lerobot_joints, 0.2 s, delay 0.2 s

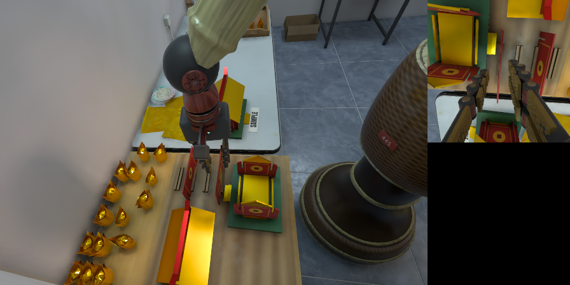R joints 3 34 27 78 0 43 100, 680 -34 147, -1 0 -100, 97 -24 -1, 30. Torso joints 264. Base. Camera 691 246 605, -3 -59 -80, -96 23 -13
{"j1.pos": 3.1, "j2.pos": 33.5, "j3.pos": 26.7, "j4.pos": 77.6, "j5.pos": 0.1, "j6.pos": 42.5, "j7.pos": 100.5, "grip.pos": 23, "t1.pos": 263.7, "forward.pos": 0.0, "left.pos": 0.0, "turn_left.pos": 0.0}

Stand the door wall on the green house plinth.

{"j1.pos": 3.1, "j2.pos": 35.5, "j3.pos": 27.4, "j4.pos": 76.6, "j5.pos": 0.1, "j6.pos": 40.3, "j7.pos": 107.1, "grip.pos": 23, "t1.pos": 263.8, "forward.pos": 0.3, "left.pos": 0.0, "turn_left.pos": 0.0}
